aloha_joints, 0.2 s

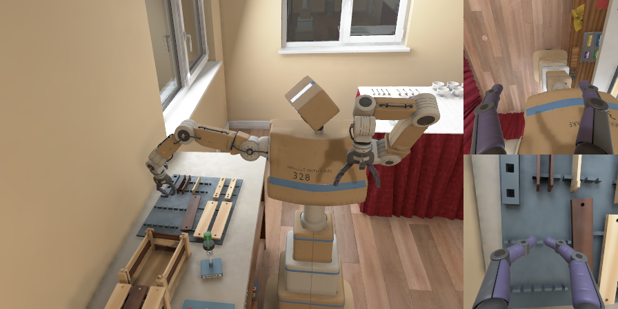R joints 14 109 -100 68 -26 41 -17, -78 -739 98, -26 8 -96, 6 100 6, 12, tips 0 -15 146, 0 14 147. L joints 152 17 -94 108 -84 60 -87, 256 132 437, -1 0 -100, 0 -100 0, 126, tips 0 75 146, 0 -74 147. Torso joints 532. Base. Camera 1477 -80 1271, -85 -17 -50, -16 98 -6
[2.648, 0.291, -1.635, 1.886, -1.464, 1.043, -1.519, 1.00, 0.000, 0.075, 0.146, 0.000, -0.074, 0.147, 0.253, 1.897, -1.737, 1.187, -0.458, 0.713, -0.298, 0.10, 0.000, -0.015, 0.146, 0.000, 0.014, 0.147, 0.532, 0.000, 0.000, 0.000]

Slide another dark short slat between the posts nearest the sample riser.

[2.652, 0.296, -1.624, 1.898, -1.463, 1.045, -1.505, 1.00, 0.000, 0.075, 0.146, 0.000, -0.074, 0.147, 0.264, 1.899, -1.756, 1.187, -0.447, 0.715, -0.296, 0.10, 0.000, -0.015, 0.147, 0.000, 0.014, 0.147, 0.532, -0.039, 0.000, 0.000]
